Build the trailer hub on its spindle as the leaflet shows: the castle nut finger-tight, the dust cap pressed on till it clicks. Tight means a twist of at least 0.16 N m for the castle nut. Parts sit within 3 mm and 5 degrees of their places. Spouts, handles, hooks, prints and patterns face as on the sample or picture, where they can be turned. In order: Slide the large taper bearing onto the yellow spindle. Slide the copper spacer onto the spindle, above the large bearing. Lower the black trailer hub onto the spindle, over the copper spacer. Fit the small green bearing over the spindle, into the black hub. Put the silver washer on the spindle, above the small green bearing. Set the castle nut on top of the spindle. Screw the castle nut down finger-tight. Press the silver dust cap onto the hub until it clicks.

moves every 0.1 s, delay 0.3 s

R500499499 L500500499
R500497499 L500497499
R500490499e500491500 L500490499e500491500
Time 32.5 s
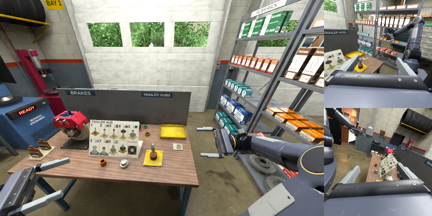C529 R542596339401507510506461592110e580548272 L422590297587507549549499413110e405552207 E484529

R501481499e500482500 L501481499e500482500
R500475499e499477500 L501475499e501477500
R500474499e498477499 L500473499e502477499
R500475499e499478500 L500475499e501478500
R500480499e501479501 L500480499e499479500
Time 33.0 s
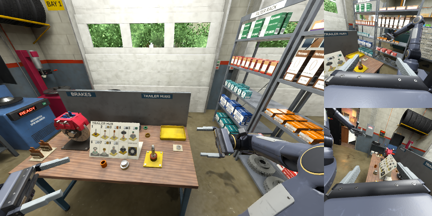C529 R543595339401507510506461592110e579549272 L422589297587507549549499413110e405553207 E484529

R500488499e504483502 L500488499e497482501
hold
hold
hold
hold
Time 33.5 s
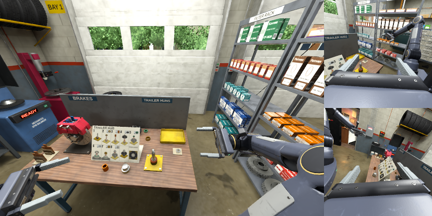C529 R542596339401507510506461592110e579548272 L422590297587507549549499413110e405553207 E484529

hold
E504507
E519529
E538560
E554584
E558591
